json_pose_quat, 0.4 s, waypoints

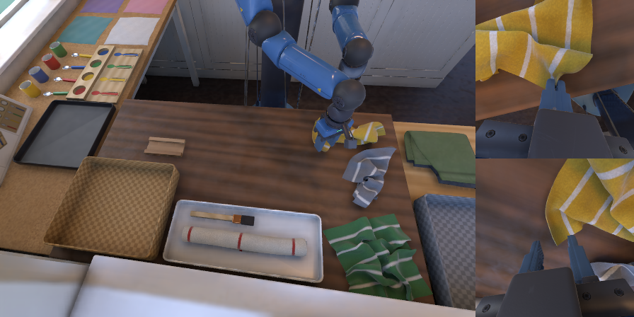R 471 170 873, 0 0 -100, -50 86 0, 38. L 321 217 863, 14 1 -99, -47 -88 -7, 2. Base. Camera 916 -20 1540, -47 -12 -87, -13 99 -6
{"right": {"position": [0.471, 0.170, 0.873], "rotation": [0.000, -0.260, 0.965, 0.000], "gripper": 0.038}, "left": {"position": [0.321, 0.217, 0.863], "rotation": [0.019, -0.967, 0.246, -0.066], "gripper": 0.002}, "base": [0.000, 0.000, 0.000]}

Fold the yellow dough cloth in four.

{"right": {"position": [0.465, 0.172, 0.866], "rotation": [0.000, -0.264, 0.964, 0.000]}, "left": {"position": [0.315, 0.218, 0.867], "rotation": [0.024, -0.963, 0.255, -0.083], "gripper": 0.000}}
